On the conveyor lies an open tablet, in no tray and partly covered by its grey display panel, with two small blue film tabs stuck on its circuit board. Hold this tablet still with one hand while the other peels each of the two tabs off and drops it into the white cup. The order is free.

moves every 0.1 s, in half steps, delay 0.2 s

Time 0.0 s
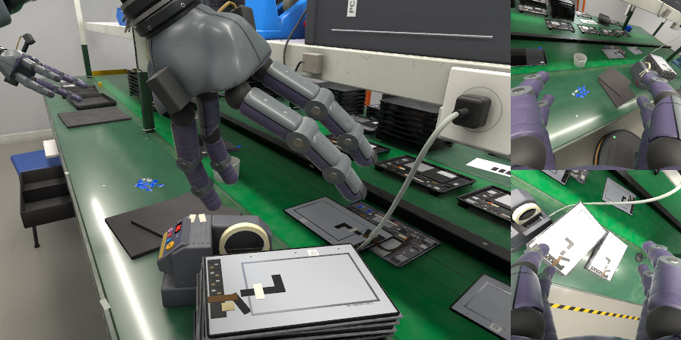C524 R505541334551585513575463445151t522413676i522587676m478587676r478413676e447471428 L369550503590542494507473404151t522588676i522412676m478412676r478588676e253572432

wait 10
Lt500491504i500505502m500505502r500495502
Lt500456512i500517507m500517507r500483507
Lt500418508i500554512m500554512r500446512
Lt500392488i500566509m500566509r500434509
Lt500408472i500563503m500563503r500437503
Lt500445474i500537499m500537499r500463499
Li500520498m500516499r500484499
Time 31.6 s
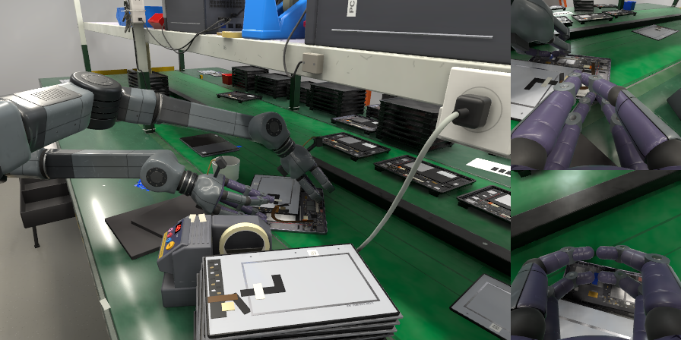C524 R552620485565575506510500400001t522489656i522509656m478512655r478488655e410546449 L504615446592540501501500400000t522480673i522466689m478491686r478510686e338583450

R500506500t500501500i500499500m500499500r500501500 Lm500502500
R500500500t500500499i500497498m500497499r500503499 Lm500503500r500501500
R498492501t500500498m500497499r500503499 Lm500501500
R496480502t500501499i500496498m500496499r500504499e494484501 Lm500499500
R494470501t500502499e492478502 Le501504497
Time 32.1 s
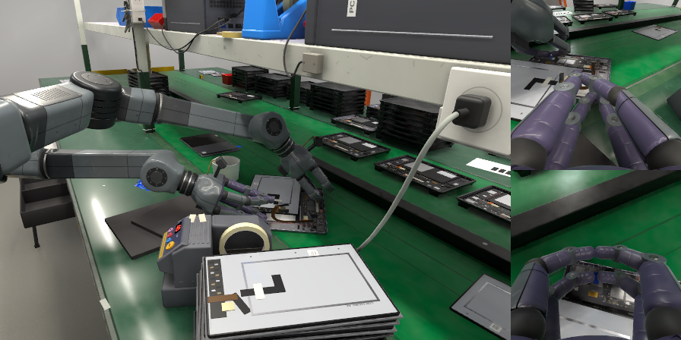C524 R552620484565576506510500400000t522491656i522507656m478511656r478489656e410546449 L504615446592540501501500400000t522480673i522466689m478491686r478510687e338583450

R489464501e485478501 Lm500498501
R487466500m500496498r500504498e485478501 Lr500504500
R492478502e494488501
Lm500499500r500505500
R500502500 Lm500497501r500506500
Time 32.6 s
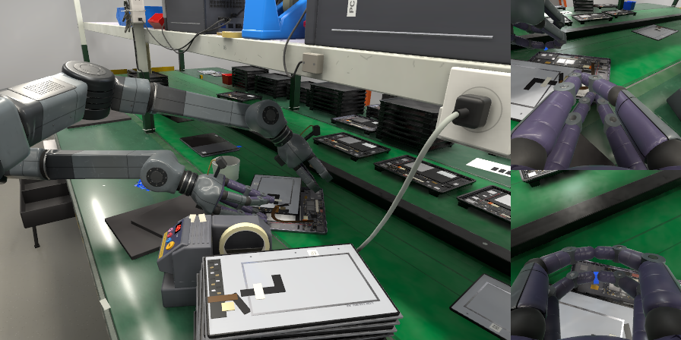C524 R549612485566575507510500400000t522491656i522507656m478511657r478489657e407541449 L504615446592540501501500400000t522480673i522466689m478490687r478508686e338584450

Lr500507500
Lm500498500r500508500
Rt500501499i500498499 Lm500501499r500509500
Lm500501499r500510500
R496500505500498500500 Lm500498500r500510499
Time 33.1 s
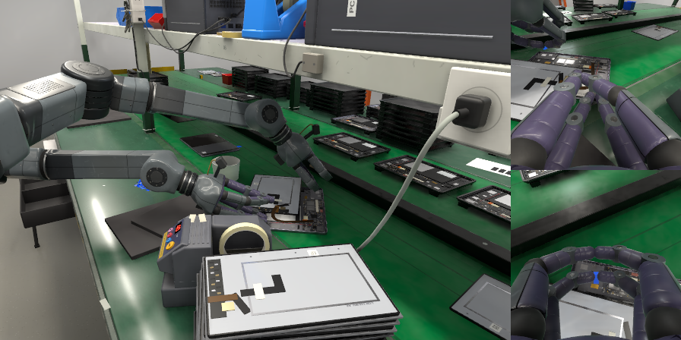C524 R549612485565575506510500400000t522491656i522507656m478511657r478489657e407541449 L504615446592540501501500400000t522480673i522466689m478489687r478509687e338584449

R487500509498494501500 Lr500512500
R475496520498486501500 Lr500510500
R458494532497476499500 Lr500502500
R444490539497468499500e464448497
R438484545500466500500 Lr500499501
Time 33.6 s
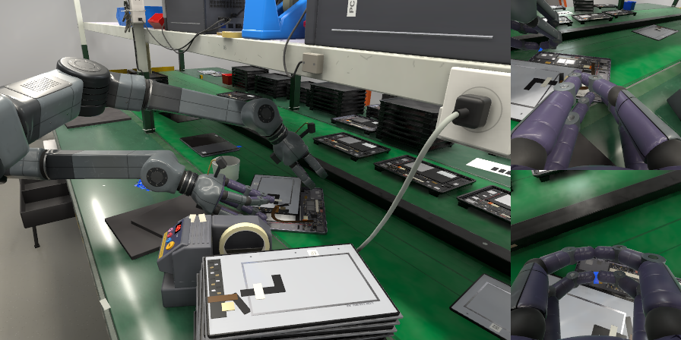C524 R545611488565576511518499402000t522490656i522507656m478511657r478489657e405539449 L504615446592540501501500400000t522480673i522466689m478490686r478520685e338584449

R433480545500466500500 Lr500498501
R431480544498466501500 Lr500497501
R429480545501466502500e479432482 Lr500497501
R429478545501466502500t500501499e483428477 Lm500499501r500497500
R428478543501466502500e489430474 Lr500497500
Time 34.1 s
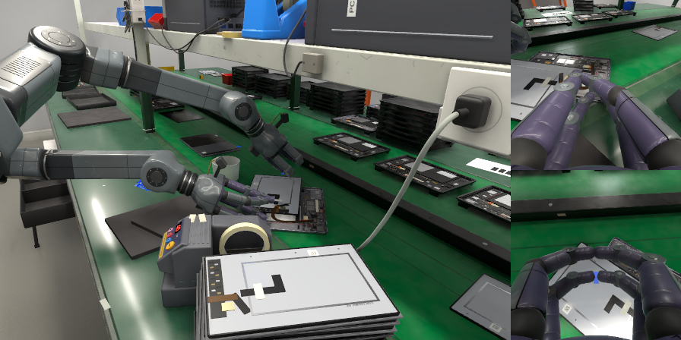C524 R526607501559575531549498413000t522490656i522507656m478511657r478489657e394524447 L504615446592540501501500400000t522480673i522466689m478489686r478518686e338584449

R423480543501464502500e496428471 Lr500497500
R423484543501464502500e499434469 Lm500498500r500494500
R424488541501466502500e503444471 Lm500499500r500495500
R424494541501466502500e506454474 Lm500498500r500497500
R424498541499464503500e510462476 Lr500497499
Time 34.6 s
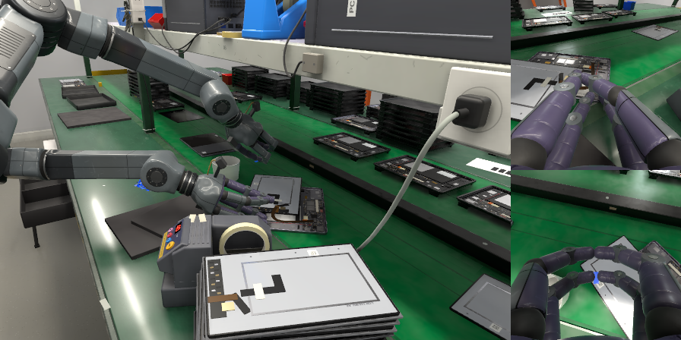C524 R505601514545574549574499433000t522490656i522507656m478511657r478489657e391505440 L504615446592540501501500400000t522480673i522466689m478489687r478514687e338584449

R426506540499464503500e513470482 Lr500497499
R431512537499468503500
R444514530499472503500
R463514520499480503500e505502502 Lr500499500
R481508510499490503500
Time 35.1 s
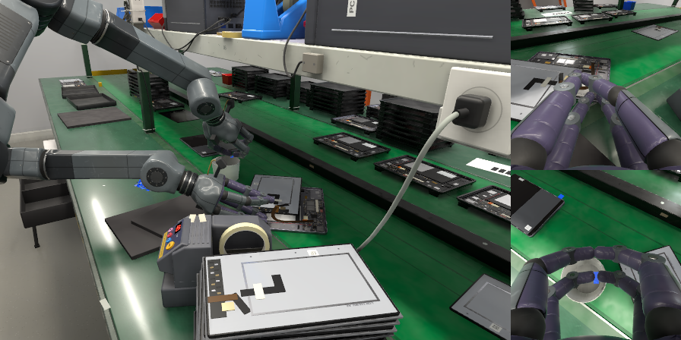C524 R484602525527575560592499460000t522490656i522507656m478511657r478489657e392496435 L504615446592540501501500400000t522480673i522466689m478489686r478510686e338584449

R493504504
hold
Lr500500501
hold
R500500500500498500500t500500499i500499499m500497498r500503498
Rt500497500i500505500m500501499r500499499 Lr500502500
